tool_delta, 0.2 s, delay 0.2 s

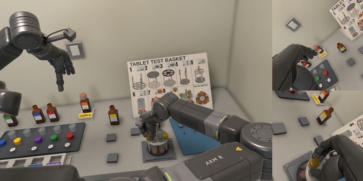R -18 612 657, 0 100 0, -57 0 82, 18, tips 14 30 124, 24 63 126, 6 62 125, -10 41 58, -22 41 52. L -271 314 643, 0 100 0, -2 0 -100, 96, tips 15 12 123, 21 -106 124, 4 -106 125, -13 -107 122, -28 -104 102. Base. Camera 721, -6 51 86, 99 11 0

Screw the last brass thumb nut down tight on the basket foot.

R500500500500499466503t500498500i500503500m500502500r500500501l500499500 L500500500 B500500500
